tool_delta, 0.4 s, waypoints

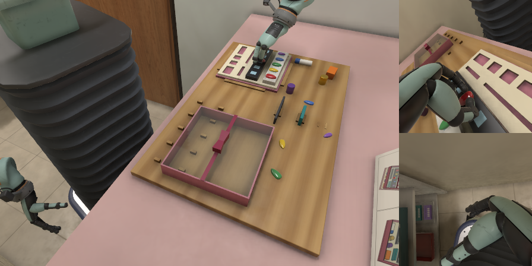R -427 704 312, 88 47 -3, -44 80 -41, 81, tips 13 -10 103, 18 89 104, 3 90 105. L 165 413 662, -15 98 11, 56 0 83, 7, tips 15 -25 91, 15 -50 92, 6 -38 53. Base. Camera 1255, -2 74 67, 100 2 0

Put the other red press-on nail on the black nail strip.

R500500500500500500500t500500500i500500500m500500500 L502513501500501496493t500491496i501509495m500500500 B500500500
